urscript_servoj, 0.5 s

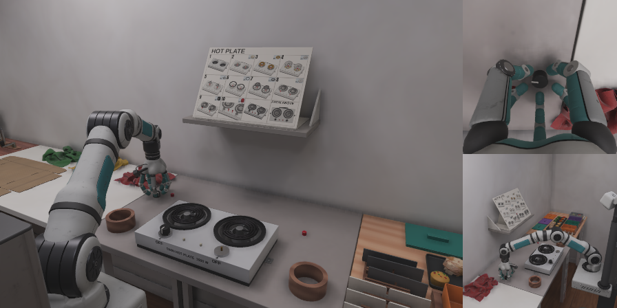R joints -26 50 62 -1 67 -8, 688 286 27, 0 0 -100, 83 56 0, 47, tips 0 -31 146, 30 -10 147, 19 26 147, -19 26 147, -30 -10 147. Torso joints 594. Base. Camera -232 -540 609, 84 43 -33, 45 -89 -1
servoj([-0.4559, 0.8809, 1.0818, -0.0208, 1.1730, -0.1317])
rq_move(179)
set_thumb([0.000, -0.031, 0.146])
set_index([0.030, -0.010, 0.147])
set_middle([0.019, 0.026, 0.147])
set_ring([-0.019, 0.026, 0.147])
set_little([-0.030, -0.010, 0.147])
set_torso([0.594])
set_base([0.000, 0.000, 0.0000])

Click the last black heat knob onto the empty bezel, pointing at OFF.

servoj([-0.4567, 0.8862, 1.0873, -0.0207, 1.1609, -0.1305])
rq_move(208)
set_thumb([0.000, -0.022, 0.146])
set_index([0.021, -0.006, 0.147])
set_middle([0.013, 0.018, 0.147])
set_ring([-0.013, 0.018, 0.147])
set_little([-0.021, -0.007, 0.147])
set_base([0.000, 0.000, 0.0002])
